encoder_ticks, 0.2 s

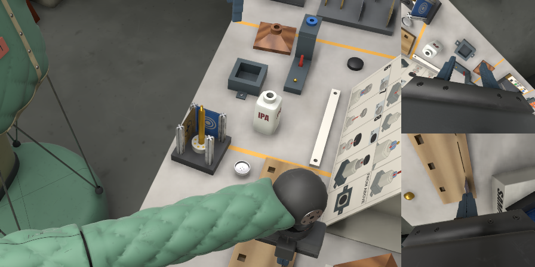R joints 109 43 -111 87 -76 83 -49, 883 -297 890, 0 0 -100, 100 -2 0, 0. L joints 114 50 -92 117 -70 97 -86, 643 184 1041, 0 0 -100, -44 90 0, 56. Torso joints 480. Camera 886 -811 1873, -19 59 -78, 95 31 0
3291,2541,786,3036,1180,2995,1492,0,3340,2613,1002,3381,1255,3151,1074,56,480

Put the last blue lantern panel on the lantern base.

3303,2540,794,3035,1188,3013,1487,0,3340,2614,1002,3381,1255,3150,1074,56,480
